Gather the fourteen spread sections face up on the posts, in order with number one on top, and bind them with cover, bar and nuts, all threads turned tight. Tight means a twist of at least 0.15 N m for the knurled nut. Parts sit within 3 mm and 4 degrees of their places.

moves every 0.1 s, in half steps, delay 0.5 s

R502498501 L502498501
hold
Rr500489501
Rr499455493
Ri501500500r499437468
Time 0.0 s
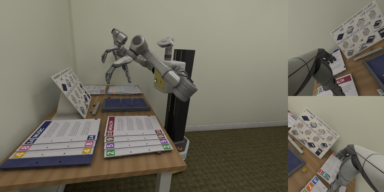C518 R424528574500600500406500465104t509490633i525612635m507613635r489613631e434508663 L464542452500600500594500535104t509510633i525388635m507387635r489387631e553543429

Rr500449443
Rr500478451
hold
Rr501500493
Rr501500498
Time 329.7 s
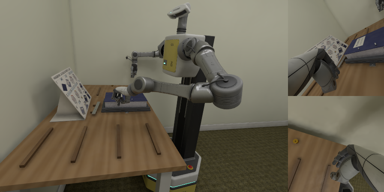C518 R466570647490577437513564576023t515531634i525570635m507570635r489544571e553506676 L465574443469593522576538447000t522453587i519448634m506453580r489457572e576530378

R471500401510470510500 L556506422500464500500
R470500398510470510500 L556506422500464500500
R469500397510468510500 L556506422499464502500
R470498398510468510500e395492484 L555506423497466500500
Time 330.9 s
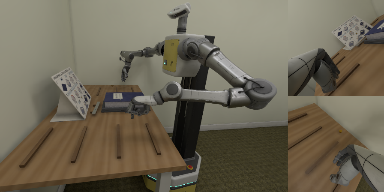C518 R450571596507587451459547578036t514524634i525577635m507576635r489544571e510506672 L489577407463593503593537494000t522453587i519448634m506453580r489457572e617535391

R472500397508470509500e415530414
R473500398508468509500e418510413
R473500398509468512500e420494414
R472500399509470512500e426488412
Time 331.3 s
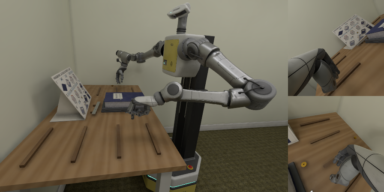C518 R444572574512591460439538569036t514524634i525577635m507576635r489544571e489521658 L489577406462593502593538495000t522453587i519448634m506453580r489457572e618536392

R472500399508470509500e436494410
R472500399508470509500e442488409
R472500399507470511500e446478410
R472500399507470511500
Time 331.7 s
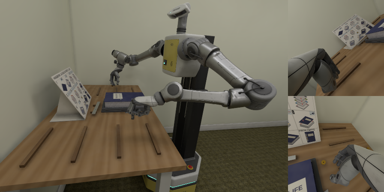C518 R437573551513594470421529555036t514524634i525577635m507576635r489544571e470528639 L489577406462593502593538495000t522453587i519448634m506453580r489457572e618536393

R473500401507470511500
R473500401507470511500
R472500399507470511500
R472504402507468511500
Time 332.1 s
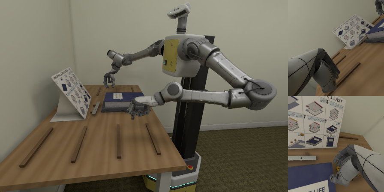C518 R430573529512597480409519537036t514524634i525577635m507576635r489544571e455525619 L489577406462593502593538495000t522453587i519448634m506453580r489457572e618536392

R475522415507470511500e494506427
R481540430507472511500e502518438
R488556450505474509500
R492566468502480507500
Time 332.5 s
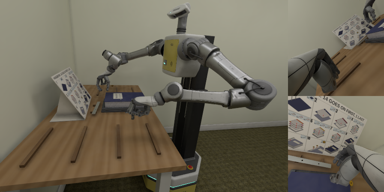C518 R424574507509599490402510516036t514524634i525577635m507576635r489544571e446522599 L489577406462593502592538495000t522453587i519448634m506453580r489457572e618536393

R495564486500488503500
R501552498499496502500
R502530504
hold
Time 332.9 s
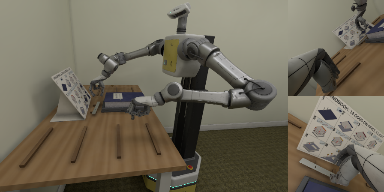C518 R418580489503600499400503494036t514524634i525577635m507576635r489544571e444522581 L489577406462593502592538495000t522453587i519448634m506453580r489457572e618536393

hold
hold
hold
hold
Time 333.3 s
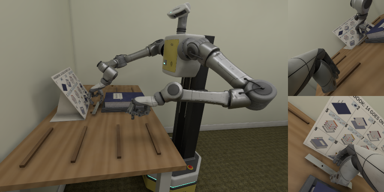C518 R417592486501600501401501486036t514524634i525577635m507576635r489544571e446527577 L489577406462593502592538495000t522453587i519448634m506453580r489457572e618536393

hold
hold
R500498503
R499500504 L501496506
R499500507 L499496507
hold
L500498503
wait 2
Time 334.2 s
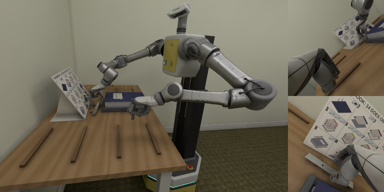C518 R417593486500600500401500486036t514524634i525577635m507576635r489544571e446528577 L489577406462593502592538495000t522453587i519448634m506453580r489457572e618536393

R502512501
R503526500500498500500
R503530500
R502526501e509520495
R502516501
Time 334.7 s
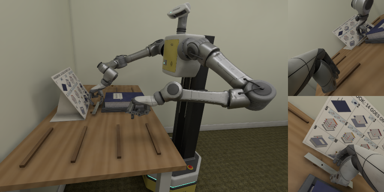C518 R417593487501600500401501486036t514524634i525577635m507576635r489544571e446528578 L488576407462593502592538495000t522453587i519448634m506453580r489457572e618537393

R500504503
hold
Rt500502500i500499500m500498500
Rt501505500i500496500m500495500
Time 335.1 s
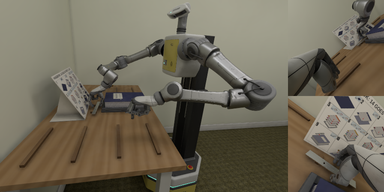C518 R417598486501600500401501485036t514524634i525577635m507576635r489544571e447530577 L488577407462593502592538495000t522453587i519448634m506453580r489457572e618537393

Rm500495500
Rt501504500i500496500m500495500
Rt501503500i500496500m500495500
Rt500503500i500496500m500495500
Rt501503500i500496500m500495500
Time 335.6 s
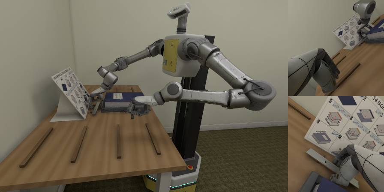C518 R417600486501600500401501485036t514525634i525577635m507576635r489544571e448532577 L488577407462593502592538495000t522453587i519448634m506453580r489457572e618537393

Rt501503500i500496500m500499499
Rt500499500i500496500m500500499
Ri500498500
Rt500505499i500499499m500496499
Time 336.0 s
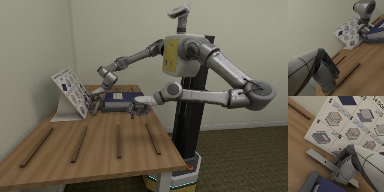C518 R417600486501600500401501485024t515530634i525572635m507569636r489544571e448532577 L488577407462593502592538495000t522453587i519448634m506453580r489457572e618537393

Rt501511498i499498499m500495499r500500498
Rt501513497i499497499m500494498r500500497
Rt501512497i499496499r500500497
Rt501511497i500495499m500493498r500500497
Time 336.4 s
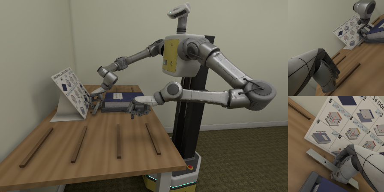C518 R417600486501600500401501485020t515531634i526567635m507568635r489544571e448531577 L488577407462593502592538495000t522453587i519448634m506453580r489457572e618537393

Rt501511497r500500497
Rt501511497r500501497
Rt501511497r500501497
hold
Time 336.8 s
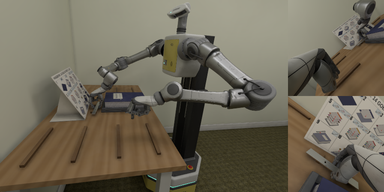C518 R417600486501600500401501485018t516533634i525567635m507567635r489544569e448531577 L488577407462593502592538495000t522453587i519448634m506453580r489457572e618537393

Rt501511497m499493497r500501497
R502496501
R503478502500502500500
R505458504500506500500t501511497r500501498
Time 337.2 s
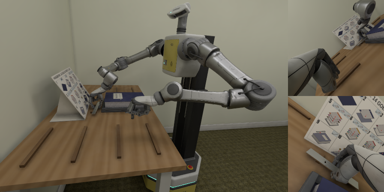C518 R417600486501600500401501485018t516533634i526567635m507566636r489544565e448531577 L488577407462593502592538495000t522453587i519448634m506453580r489457572e618537393

R510446503499514502500
R516444505500524500500
R520440503500532500500e488466470
R523440503500536500500e481446462
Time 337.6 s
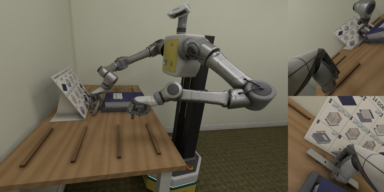C518 R417600486501600500401501485018t516533634i526567635m507566635r489546562e448531577 L488577407462593502592538495000t522453587i519448634m506453580r489457572e618537393

R525440504501536498500e480434457
R526444505501536498500e484434459
R534456509503538500500e490448457
R540472511503538500500e496464459
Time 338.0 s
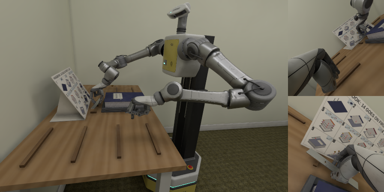C518 R419589487500600500400500496018t516533634i526567635m507566635r489547560e446527576 L488576407462593502592538495000t522453587i519448634m506453580r489457572e618537393

R547486508501536498500e501476460
R551494509501536498500e504484460
R554498512501538498500e505488461
R553498511501538498500e507492462
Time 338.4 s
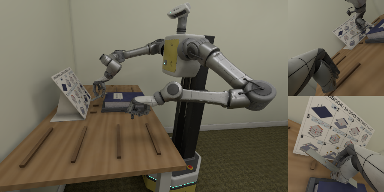C518 R424577487500600499403500523018t516533634i526566635m507567636r489547560e442515569 L488577407462593502592538495000t522453587i519448634m506453580r489457572e618537393

R553500511503536500500e508498463
R555500510501536498500e507492465
R554500512501536498500e506484467
R551500512501538498500e507482465
